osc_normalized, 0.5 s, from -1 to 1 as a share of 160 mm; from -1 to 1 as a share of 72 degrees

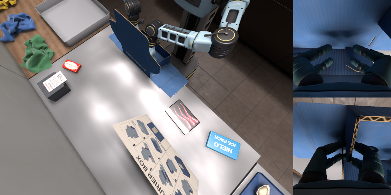R 457 -99 850, 19 2 -98, -5 100 1, 0, tips 19 4 124, 19 17 128, -19 8 122, -19 -6 120. L 507 77 860, 34 1 -94, -3 100 0, 42, tips 19 29 113, 19 -29 113, -19 -29 113, -19 29 113. Base. Camera 790 436 1577, -19 -24 -95, -74 67 -2

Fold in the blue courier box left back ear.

[0.001, 0.000, 0.007, 0.000, 0.000, 0.000, 1.00, 0.000, 0.000, 0.000, 0.000, 0.000, 0.000, 0.000, 0.000, 0.000, 0.000, 0.000, 0.000, -0.196, 0.251, 0.376, -0.063, 0.162, -0.026, 0.26, 0.000, 0.000, 0.000, 0.000, 0.000, 0.000, 0.000, 0.000, 0.000, 0.000, 0.000, 0.000, 0.000, 0.000, 0.000]
